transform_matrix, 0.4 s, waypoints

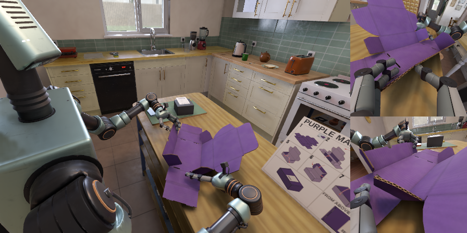R 530 -99 895, 5 96 -26, 100 -6 -6, 126, tips 0 -88 139, 12 74 146, -12 73 146. L 556 178 931, 4 -93 -38, -99 -9 11, 36, tips 0 21 144, 12 -35 147, -12 -28 149. Base. Camera 114 -441 1473, 50 69 -52, 82 -58 3
right matrix: 0.077 0.996 0.046 0.530 0.255 -0.064 0.965 -0.099 0.964 -0.063 -0.259 0.895; gripper: 0.126; thumb: 0.000 -0.088 0.139; index: 0.012 0.074 0.146; middle: -0.012 0.073 0.146
left matrix: 0.140 -0.989 0.045 0.556 -0.367 -0.094 -0.926 0.178 0.920 0.113 -0.376 0.931; gripper: 0.036; thumb: 0.000 0.021 0.144; index: 0.012 -0.035 0.147; middle: -0.012 -0.028 0.149
base: 0.000 0.000 0.000

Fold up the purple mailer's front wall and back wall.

right matrix: 0.077 0.996 0.046 0.529 0.256 -0.064 0.965 -0.099 0.964 -0.063 -0.260 0.896; thumb: 0.000 -0.088 0.138; middle: -0.012 0.072 0.145
left matrix: 0.406 -0.900 0.160 0.594 -0.364 -0.320 -0.875 0.159 0.838 0.297 -0.457 0.941; gripper: 0.123; thumb: 0.000 0.079 0.139; index: 0.012 -0.064 0.146; middle: -0.012 -0.059 0.146
